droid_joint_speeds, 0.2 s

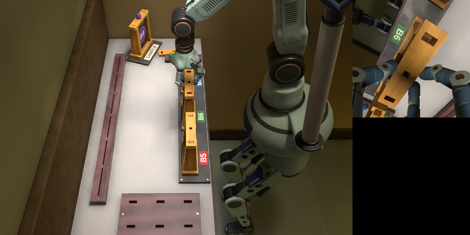R joints 1 -3 129 0 49 -1, 302 -7 196, -6 0 -100, 100 -1 -6, 28, tips 0 -30 146, 13 13 142, -13 13 143. Torso joints 269. Base. Camera 336 952 1095, 0 -66 -75, -100 0 -1

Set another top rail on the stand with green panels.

[0.00, 0.05, 0.04, 0.00, -0.09, 0.00, 0.90, 0.000, 0.000, 0.000, 0.000, 0.000, 0.000, 0.000, 0.000, 0.000, 0.000, 0.000, 0.000, 0.00]
